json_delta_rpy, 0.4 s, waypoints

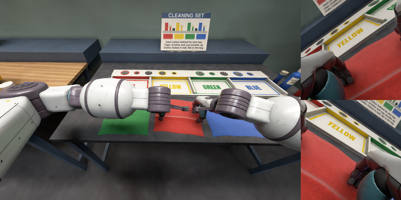R 592 -256 20, 0 0 -100, 100 -8 0, 43, tips 21 25 153, 30 88 154, 6 90 154. L 606 -58 20, 0 0 -100, -100 7 0, 50, tips 22 -25 153, 29 -92 154, 6 -97 154. Base. Head 0 46. Camera 239 0 502, 70 0 -72, 0 -100 0

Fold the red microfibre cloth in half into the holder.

{"right": {"position": {"x": 0.8, "y": -1.0, "z": -4.7}, "rotation": {"roll": 0.0, "pitch": 0.1, "yaw": 0.2}, "grip": 0.06, "thumb": {"thumb_x": 1.5, "thumb_y": 23.0, "thumb_z": -4.0}, "index": {"index_x": 0.0, "index_y": -13.9, "index_z": -2.7}, "middle": {"middle_x": 0.5, "middle_y": -10.9, "middle_z": -1.9}}, "left": {"position": {"x": 0.6, "y": -0.1, "z": -4.9}, "rotation": {"roll": 0.0, "pitch": 0.2, "yaw": 0.0}, "grip": 0.14, "thumb": {"thumb_x": 0.5, "thumb_y": -17.9, "thumb_z": -3.0}, "index": {"index_x": 0.0, "index_y": 12.7, "index_z": -1.8}, "middle": {"middle_x": 0.0, "middle_y": 13.2, "middle_z": -2.3}}, "head": {"pan": 0.1, "tilt": 0.0}}
